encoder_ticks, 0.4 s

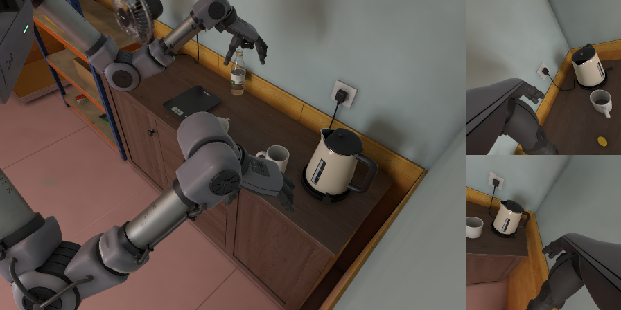R joints 17 31 114 -151 90 -168, 506 -274 366, 0 0 -100, 100 0 0, 96, tips 15 -12 123, 26 105 124, 5 106 125, -16 106 122, -40 102 103. L joints 29 -6 100 -6 -92 -1, 594 236 366, 0 0 -100, -100 0 0, 96, tips 15 12 123, 26 -105 124, 5 -106 125, -11 -40 66, -27 -38 60. Torso joints 656. Base. Camera 367 -627 907, 15 65 -74, 98 -19 4
2237,2402,3343,331,3074,138,96,15,-12,123,26,105,124,5,106,125,-16,106,122,-40,102,103,2375,1977,3185,1977,1004,2035,96,15,12,123,26,-105,124,5,-106,125,-11,-40,66,-27,-38,60,656,0,0,2048

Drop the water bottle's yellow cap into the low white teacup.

2239,2400,3342,328,3076,136,96,15,-12,123,26,105,124,5,106,125,-16,106,122,-40,102,103,2375,1978,3185,1979,1005,2036,96,15,12,123,26,-105,124,5,-106,125,-11,-40,66,-27,-38,60,656,-32,19,1961
